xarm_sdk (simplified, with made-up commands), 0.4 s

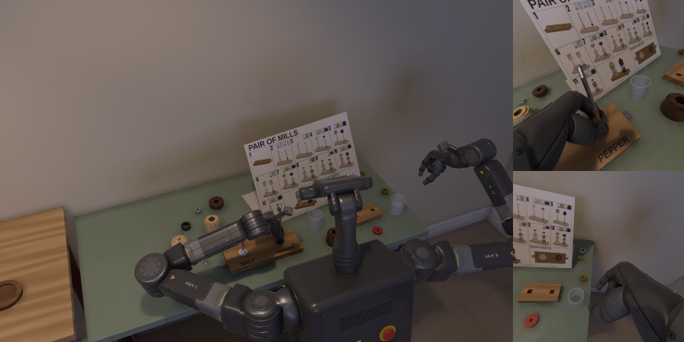R 371 -471 175, 12 37 -92, 95 -30 0, 16, tips 15 25 124, 15 69 125, 6 44 74, -10 40 66, -21 39 59. L 418 28 50, -9 -41 -91, -98 20 0, 4, tips 15 -36 124, 25 -54 126, 6 -56 125, -10 -41 60, -22 -40 54. Base. Camera -531 452 1164, 73 -27 -63, -36 -93 -2
right.set_servo_cartesian([370.8, -471.4, 174.8, 180.0, -23.0, 72.5])
right.set_gripper_position(140)
right.move_thumb(14.7, 25.4, 124.4)
right.move_index(15.0, 68.7, 125.4)
right.move_middle(6.1, 43.6, 74.4)
right.move_ring(-9.6, 40.0, 65.8)
right.move_little(-21.0, 39.0, 59.4)
left.set_servo_cartesian([418.3, 28.2, 50.0, 179.7, -25.1, -101.5])
left.set_gripper_position(35)
left.move_thumb(15.3, -36.2, 124.4)
left.move_index(24.6, -54.1, 125.8)
left.move_middle(6.1, -56.2, 125.3)
left.move_ring(-10.2, -41.5, 60.0)
left.move_little(-21.8, -40.2, 54.4)
base.move(0.0, 0.0, 0.0)

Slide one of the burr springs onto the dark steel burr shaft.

right.set_servo_cartesian([370.7, -471.4, 174.9, 180.0, -23.0, 72.5])
right.set_gripper_position(137)
right.move_thumb(14.6, 25.5, 124.4)
right.move_index(14.8, 68.3, 125.3)
right.move_middle(6.0, 43.7, 74.7)
right.move_ring(-9.7, 39.9, 65.7)
right.move_little(-21.1, 39.1, 58.7)
left.set_servo_cartesian([418.1, 28.5, 50.0, 179.6, -25.1, -103.0])
left.set_gripper_position(67)
left.move_thumb(15.2, -35.0, 124.5)
left.move_index(24.6, -55.6, 125.9)
left.move_middle(6.3, -58.9, 125.4)
left.move_ring(-10.2, -41.5, 60.2)
left.move_little(-21.5, -40.2, 54.4)
base.move(0.0, -0.1, 0.0)
